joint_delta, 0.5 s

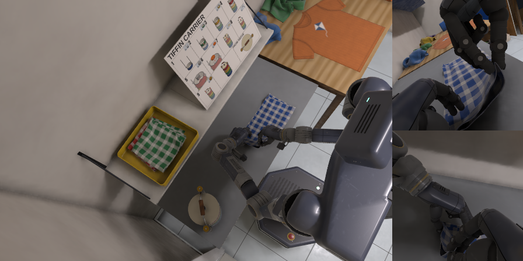R joints -14 -32 -13 113 -21 -37 57, 331 -60 93, 16 41 -90, 96 -26 5, 0, tips 16 39 125, 24 50 125, 6 50 125, -10 43 56, -22 42 51. L joints -1 24 -26 52 66 -70 -83, 415 -58 24, -16 -26 -95, -3 97 -26, 30, tips 15 -26 124, 24 -71 125, 6 -71 125, -10 -40 65, -21 -39 59. Torso joints 714. Base. Camera 206 372 1484, 29 -21 -93, -82 -56 -13

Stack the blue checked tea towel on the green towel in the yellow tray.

Rt502523490i497490497m499490495r500500500l500500500 L499505501494501505490490t500499500i500503500m500503500r500499501l501500501 B500500500
